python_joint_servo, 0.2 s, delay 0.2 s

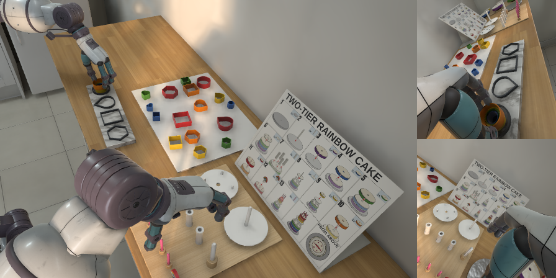R joints 131 100 -58 114 -85 87 -165, 518 -584 1127, 0 0 -100, 100 0 0, 119, tips 21 -14 152, 30 130 154, 6 130 155. L joints 127 75 -84 122 106 -59 -19, 620 249 922, 1 -3 -100, -46 89 -3, 40, tips 22 -27 153, 34 -90 155, 9 -85 153. Torso joints 280. Base. Camera 339 -887 1711, 42 58 -70, 84 -54 6
right.servo_j([2.282, 1.746, -1.019, 1.991, -1.489, 1.525, -2.872])
right.gripper.move(0.119)
right.move_thumb(0.021, -0.014, 0.152)
right.move_index(0.030, 0.130, 0.154)
right.move_middle(0.006, 0.130, 0.155)
left.servo_j([2.223, 1.307, -1.468, 2.123, 1.844, -1.027, -0.323])
left.gripper.move(0.040)
left.move_thumb(0.022, -0.027, 0.153)
left.move_index(0.034, -0.090, 0.155)
left.move_middle(0.009, -0.085, 0.153)
torso.move(0.280)
base.move(0.000, 0.000, 0.000)

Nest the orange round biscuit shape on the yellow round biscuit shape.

left.servo_j([2.205, 1.309, -1.473, 2.126, 1.831, -1.011, -0.328])
left.gripper.move(0.026)
left.move_thumb(0.022, -0.035, 0.151)
left.move_index(0.033, -0.083, 0.153)
left.move_middle(0.009, -0.083, 0.153)
